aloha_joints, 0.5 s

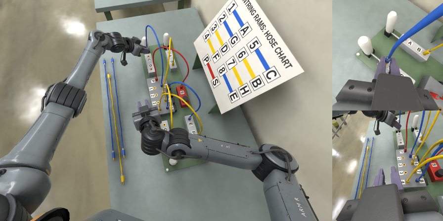R joints 54 11 -91 113 -2 -72 73, 419 178 194, 69 48 -53, 57 -82 0, 20. L joints 55 25 -24 36 -51 -19 27, 771 307 109, 61 -36 -70, -50 -87 1, 14. Torso joints 446. Base. Camera 214 16 753, 35 11 -93, 29 -96 0
[0.954, 0.428, -0.413, 0.628, -0.888, -0.339, 0.465, 0.14, 0.944, 0.199, -1.592, 1.969, -0.032, -1.265, 1.275, 0.21, 0.446, 0.000, 0.000, 0.000]

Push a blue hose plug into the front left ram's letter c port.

[0.951, 0.422, -0.419, 0.603, -0.873, -0.323, 0.447, 0.00, 0.943, 0.200, -1.592, 1.970, -0.033, -1.264, 1.275, 0.21, 0.446, 0.000, 0.000, 0.000]
